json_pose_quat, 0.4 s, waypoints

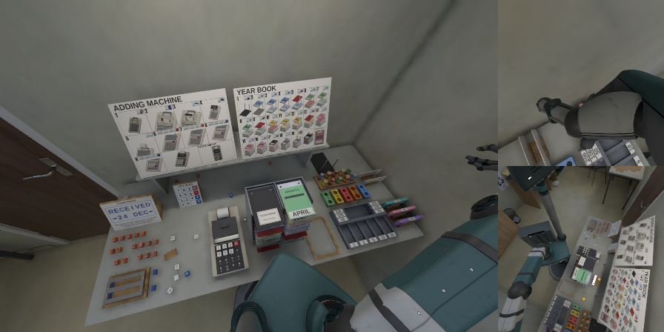R 784 -172 442, 45 50 -74, -2 -83 -56, 0, tips 64 45 113, 20 48 121, 5 37 105. Base. Camera -1 218 910, 46 36 -81, 62 -79 0
{"arm": {"position": [0.784, -0.172, 0.442], "rotation": [0.285, -0.930, 0.076, -0.220], "gripper": 0.000, "thumb": [0.064, 0.045, 0.113], "index": [0.020, 0.048, 0.121], "middle": [0.005, 0.037, 0.105]}, "base": [0.000, 0.000, 0.000]}

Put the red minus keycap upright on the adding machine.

{"arm": {"position": [0.783, -0.174, 0.443], "rotation": [0.284, -0.930, 0.076, -0.220], "thumb": [0.064, 0.044, 0.113], "middle": [0.005, 0.038, 0.105]}, "base": [0.019, 0.000, 0.019]}
